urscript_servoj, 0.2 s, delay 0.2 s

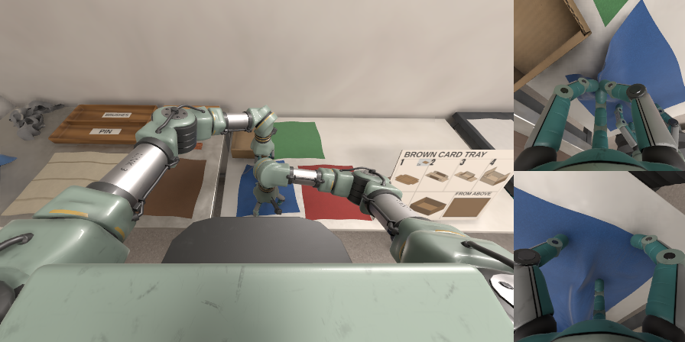R joints 49 19 -84 104 86 -111 32, 377 -35 815, 0 1 -100, 8 100 1, 100, tips 0 -58 147, 50 29 147, -50 29 146. L joints 77 1 -105 60 -118 83 -57, 550 -24 871, 0 0 -100, -8 -100 0, 0, tips 0 8 145, 7 -5 145, -5 0 142. Torso joints 472. Base. Head 0 57. Camera 96 -1 1494, 54 0 -84, 0 -100 0
servoj([0.8526, 0.3324, -1.4579, 1.8065, 1.5059, -1.9310, 0.5597]) # right
rq_move(75) # right
set_thumb([0.000, -0.058, 0.147]) # right
set_index([0.050, 0.029, 0.147]) # right
set_middle([-0.050, 0.029, 0.146]) # right
servoj([1.3390, 0.0129, -1.8359, 1.0426, -2.0647, 1.4446, -0.9878]) # left
rq_move(255) # left
set_thumb([0.000, 0.008, 0.145]) # left
set_index([0.007, -0.005, 0.145]) # left
set_middle([-0.005, 0.000, 0.142]) # left
set_torso([0.472])
set_base([0.000, 0.000, 0.0000])
set_head([-0.0015, 0.9940])

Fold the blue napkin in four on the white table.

servoj([0.8489, 0.3286, -1.4631, 1.7999, 1.5000, -1.9326, 0.5622]) # right
rq_move(113) # right
set_thumb([0.000, -0.053, 0.147]) # right
set_index([0.045, 0.026, 0.146]) # right
set_middle([-0.044, 0.025, 0.146]) # right
servoj([1.3391, 0.0122, -1.8358, 1.0407, -2.0640, 1.4450, -0.9898]) # left
rq_move(207) # left
set_thumb([0.000, -0.015, 0.129]) # left
set_index([-0.022, 0.013, 0.119]) # left
set_middle([0.020, 0.012, 0.120]) # left
set_base([0.000, 0.000, 0.0001])
